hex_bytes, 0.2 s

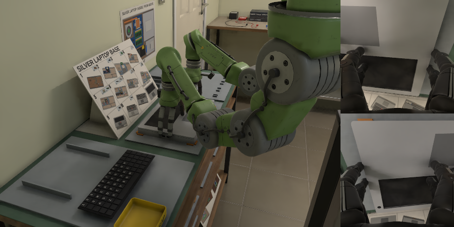R 86 544 1120, -3 100 -9, -35 -10 -93, 124, tips 19 -70 147, 18 70 147, -18 70 147, -18 -70 147. L 2 546 946, 3 99 10, -34 11 -93, 124, tips 18 71 146, 18 -70 147, -18 -70 147, -18 70 147. Base. Camera 1392, 0 47 88, 100 1 0

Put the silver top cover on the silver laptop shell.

7FD7F881481F8047E82318008008008008008008008008008008008008028088157DE7FC8012277FF7F0805800800800800800800800800800800800800
